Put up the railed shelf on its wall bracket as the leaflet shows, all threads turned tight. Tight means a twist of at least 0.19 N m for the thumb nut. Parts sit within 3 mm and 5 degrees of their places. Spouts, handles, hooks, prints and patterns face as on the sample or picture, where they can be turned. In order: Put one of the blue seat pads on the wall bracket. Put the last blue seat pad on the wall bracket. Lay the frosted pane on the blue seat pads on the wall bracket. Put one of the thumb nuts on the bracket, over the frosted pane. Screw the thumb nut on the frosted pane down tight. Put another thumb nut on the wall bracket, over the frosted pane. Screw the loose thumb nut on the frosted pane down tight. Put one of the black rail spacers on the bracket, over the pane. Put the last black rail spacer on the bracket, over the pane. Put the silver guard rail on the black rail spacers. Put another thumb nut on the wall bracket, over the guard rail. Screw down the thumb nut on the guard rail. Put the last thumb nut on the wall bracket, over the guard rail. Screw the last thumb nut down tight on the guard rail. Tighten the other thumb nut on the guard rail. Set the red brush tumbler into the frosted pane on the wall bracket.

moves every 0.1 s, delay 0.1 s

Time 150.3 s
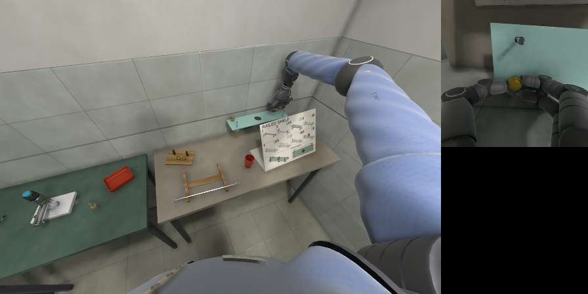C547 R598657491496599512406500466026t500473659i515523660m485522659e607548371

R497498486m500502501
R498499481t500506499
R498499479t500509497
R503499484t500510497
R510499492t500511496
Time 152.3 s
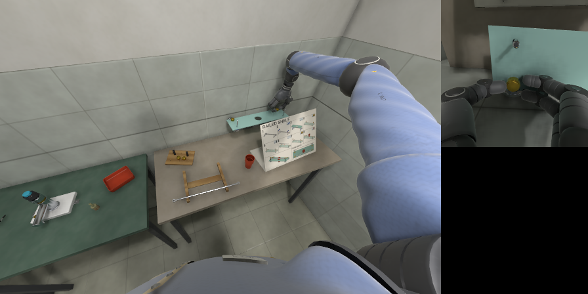C547 R599657490496599512406500466027t500474659i515524660m485523660e610548370

R502498499498499499500
R501498499498494500500i500502500m500502500
R499498498499488500500t500499500
R499498497500485499500
R499497497500485499500e483502507
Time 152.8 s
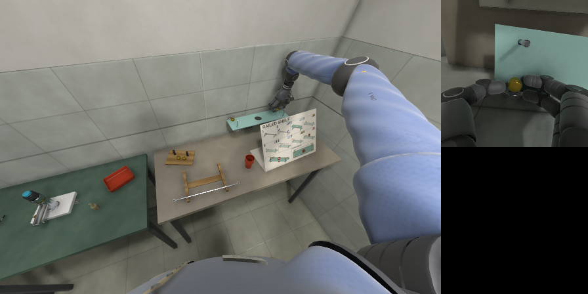C547 R600657490495599509411500455031t500472658i515526660m485526660e604548372

R499498497500485500500
R499498497500485500500
R499498497500485500500
R499499497500486500500
R499499497500492500500
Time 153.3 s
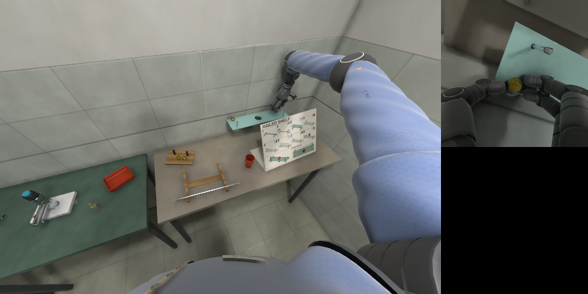C547 R600656490492599507428500431031t500472658i515526660m485526660e601546374

R499498497
hold
hold
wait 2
R498499496
R498499495
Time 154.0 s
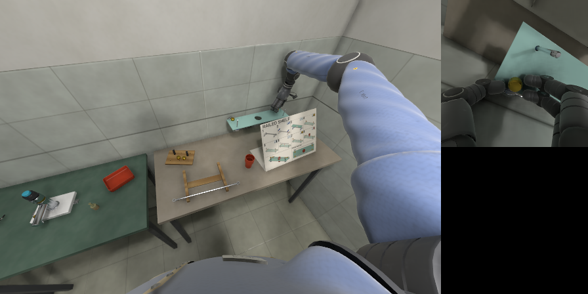C547 R600656490492599507431500428031t500472658i515526660m485526660e600546374

hold
hold
hold
R500498497t500506500i500495500m500495500
R500498497501500500500
R500498497i500495500m500495500
